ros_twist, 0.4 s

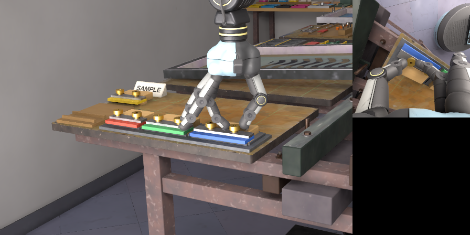R 689 -110 57, -2 0 -100, -96 28 2, 19, tips 0 -22 176, 30 109 169, 0 20 178, -30 109 169. Base. Camera 295 -1281 431, 21 94 -28, 97 -24 -6

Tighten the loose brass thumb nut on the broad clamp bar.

twist: {linear: {x: 0.000, y: 0.000, z: 0.000}, angular: {x: 0.00, y: 0.00, z: 0.09}}
gripper: {position: 0.004}
thumb: {thumb_x: 0.000, thumb_y: -0.006, thumb_z: 0.003}
index: {index_x: 0.000, index_y: -0.007, index_z: 0.006}
middle: {middle_x: 0.000, middle_y: 0.010, middle_z: 0.004}
ring: {ring_x: 0.000, ring_y: 0.000, ring_z: 0.000}
cmd_vel: {linear: {x: 0.000, y: 0.000}, angular: {z: 0.000}}
